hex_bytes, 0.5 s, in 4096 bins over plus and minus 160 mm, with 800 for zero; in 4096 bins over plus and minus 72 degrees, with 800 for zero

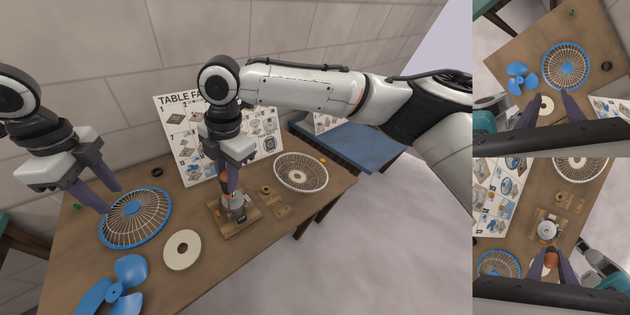R -24 339 262, 0 100 0, 70 0 -71, 29. L -311 337 215, 0 100 0, -12 0 99, 50. Base. Camera 566, 0 68 73, 100 0 0

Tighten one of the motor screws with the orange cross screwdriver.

7F08028067FC7FF268FFF8008008008008008009B4800800800
